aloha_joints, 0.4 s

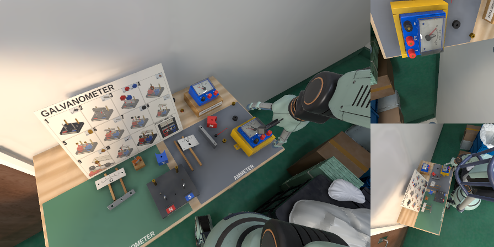R joints 17 -16 144 7 21 -17, 322 -93 221, 41 -11 -91, 91 -6 41, 142, tips 0 -82 147, 71 41 146, -71 41 147. Torso joints 291. Base. Camera 40 205 677, 53 -3 -85, -7 -100 0
[0.291, -0.281, 2.509, 0.116, 0.366, -0.298, 1.00, 0.000, -0.082, 0.147, 0.071, 0.041, 0.146, -0.071, 0.041, 0.147, 0.291, 0.000, 0.000, 0.000]

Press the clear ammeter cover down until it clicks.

done
